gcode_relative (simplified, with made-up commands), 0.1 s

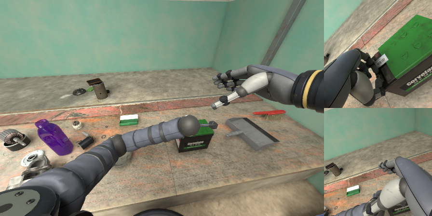R 423 -24 799, 9 82 -57, 99 -2 13, 96, tips 15 -12 123, 21 106 124, 4 106 125, -13 107 122, -28 104 102. L 534 57 473, 8 3 -100, -93 -36 -8, 5, tips 17 -33 106, 18 -62 107, 7 -44 67, -10 -40 60, -21 -40 54. Camera 132 28 939, 75 26 -61, 32 -95 0

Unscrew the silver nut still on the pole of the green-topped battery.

T2 G91 G1 X0.4 Y-0.3 Z-0.2 A0.0 B0.0 C-6.2 S6.7
T2 M100 (middle) -0.5 0.8 1.8
T2 M100 (little) 0.3 1.0 2.2
